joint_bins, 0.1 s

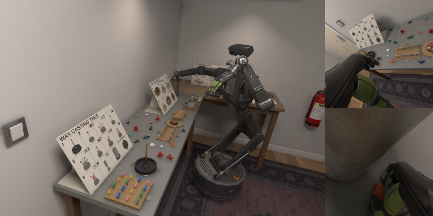R joints 58 79 -79 46 138 -56 -76, 423 -645 -1, 1 0 -100, 92 40 1, 27, tips 16 18 107, 16 76 108, 6 44 74, -10 40 66, -22 39 60. L joints 84 68 -32 104 78 -109 26, 427 388 360, 1 0 -100, -100 -1 -1, 96, tips 15 12 123, 21 -106 124, 4 -106 125, -13 -107 122, -28 -104 102. Torso joints 419. Base. Camera 1072 1429 736, -25 -88 -40, -97 24 7

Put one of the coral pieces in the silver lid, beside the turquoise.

128 128 128 128 128 128 128 49 128 128 128 128 128 128 128 128 128 128 128 128 128 128 128 128 128 128 128 128 128 128 255 128 128 128 128 128 128 128 128 128 128 128 128 128 128 128 128 128 128 128
